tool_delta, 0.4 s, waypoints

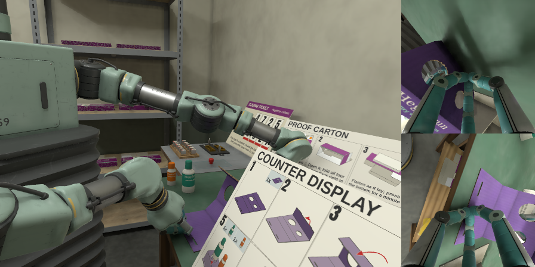R -37 399 602, 36 81 47, 86 -48 17, 0, tips 0 -3 145, 8 6 146, -5 7 145. L 136 369 671, -64 72 -26, 67 69 27, 0, tips 0 8 146, 6 -3 145, -6 -3 145. Base. Camera 413, 1 22 98, 100 -3 0

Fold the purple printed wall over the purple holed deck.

R499499502500500500500t500506497i493495495m505493497 L500488449475499500500t500496499i494503497m507502496 B500500500
